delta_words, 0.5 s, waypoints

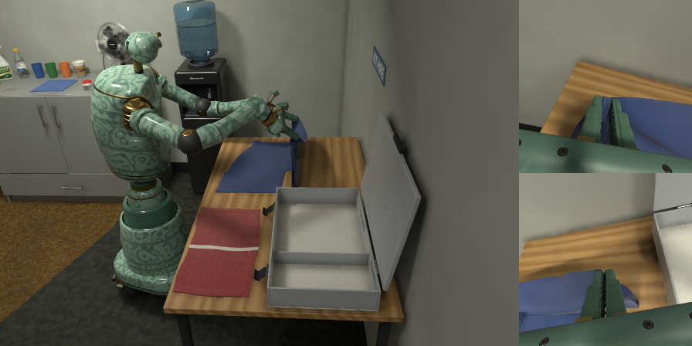R 109 742 1510, 73 67 11, 6 10 -99, 4. L 138 839 1907, 92 37 -7, -7 -1 -100, 11. Base. Camera 997, -2 52 86, 100 5 0

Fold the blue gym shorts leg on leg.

R left 42 down 8 away 3 tipaway 0 open 2 L left 40 up 2 away 5 tipaway 0 close 6 B500500500
